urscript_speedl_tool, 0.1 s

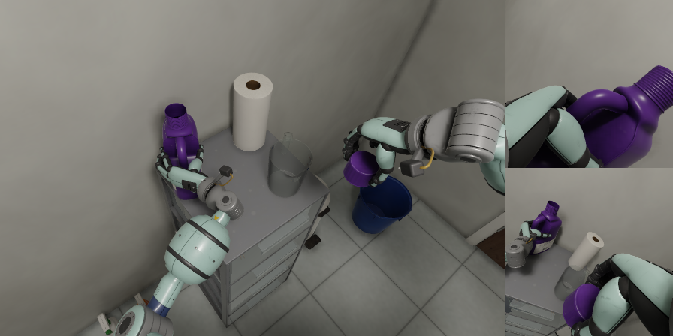R 237 481 363, 0 100 0, -44 0 90, 51, tips 16 11 125, 24 77 125, 6 76 126, -10 44 55. L -146 694 550, -17 16 97, 98 -1 18, 82, tips 16 3 125, 20 -95 127, 4 -94 125, -12 -94 122. Camera 838, 5 81 59, 100 -6 0

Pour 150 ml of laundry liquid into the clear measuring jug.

speedl(in_tool([-0.001, 0.001, -0.069, 0.00, 0.00, 0.00]), a=5) # right
rq_move(158) # right
set_thumb([0.000, 0.000, 0.000]) # right
set_index([0.000, 0.000, 0.000]) # right
set_middle([0.000, 0.000, 0.000]) # right
set_ring([0.000, 0.000, 0.000]) # right
speedl(in_tool([0.069, 0.001, -0.010, 0.00, 0.00, 0.00]), a=5) # left
rq_move(75) # left
set_thumb([0.000, 0.000, 0.000]) # left
set_index([0.000, 0.000, 0.000]) # left
set_middle([0.000, 0.000, 0.000]) # left
set_ring([0.000, 0.000, 0.000]) # left
